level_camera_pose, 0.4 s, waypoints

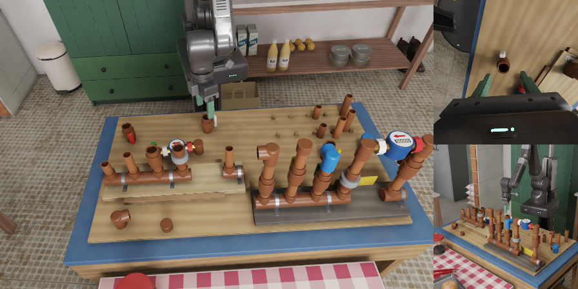R -60 636 721, 0 100 0, 50 0 -87, 65. Base. Camera 763, -3 75 66, 100 3 0
R485659430500600500550500413065 B500500500

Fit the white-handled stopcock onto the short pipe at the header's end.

R486664432500600500543500410065
